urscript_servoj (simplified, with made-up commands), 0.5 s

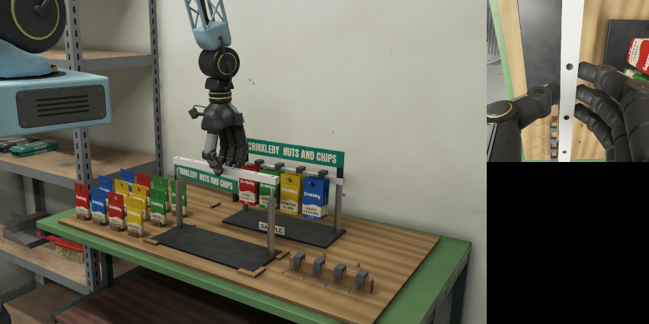R joints -22 46 -7 119 23 14 -22, 603 154 237, 4 1 -100, 96 28 5, 14, tips 0 -19 175, 30 17 177, 0 17 178, -30 18 178. Torso joints 871. Camera -186 -925 614, 60 75 -26, 78 -62 0
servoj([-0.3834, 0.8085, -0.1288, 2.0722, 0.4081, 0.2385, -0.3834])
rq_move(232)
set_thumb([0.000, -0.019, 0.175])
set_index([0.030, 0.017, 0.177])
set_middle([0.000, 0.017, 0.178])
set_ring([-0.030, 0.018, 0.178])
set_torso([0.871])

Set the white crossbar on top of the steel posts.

servoj([-0.3719, 0.8160, -0.1164, 2.0837, 0.4106, 0.2179, -0.3885])
rq_move(254)
set_thumb([0.000, -0.002, 0.168])
set_index([0.030, 0.008, 0.174])
set_middle([0.000, 0.009, 0.175])
set_ring([-0.030, 0.008, 0.175])
